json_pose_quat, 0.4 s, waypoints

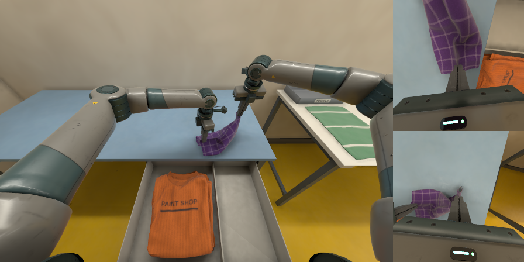R 703 -235 994, 23 0 -97, 7 -100 1, 2. L 616 -43 878, 1 0 -100, -97 -25 -1, 2. Base. Head 0 45. Camera 138 -2 1425, 70 0 -71, 0 -100 0
{"right": {"position": [0.703, -0.235, 0.994], "rotation": [0.003, 0.993, 0.035, 0.116], "gripper": 0.002}, "left": {"position": [0.616, -0.043, 0.878], "rotation": [0.006, -0.790, 0.613, -0.004], "gripper": 0.002}, "base": [0.000, 0.000, 0.000], "head": [-0.001, 0.784]}

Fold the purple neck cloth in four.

{"right": {"position": [0.718, -0.223, 1.016], "rotation": [-0.006, 0.993, -0.039, 0.107], "gripper": 0.000}, "left": {"position": [0.604, -0.029, 0.939], "rotation": [0.000, -0.848, 0.530, 0.002], "gripper": 0.000}}
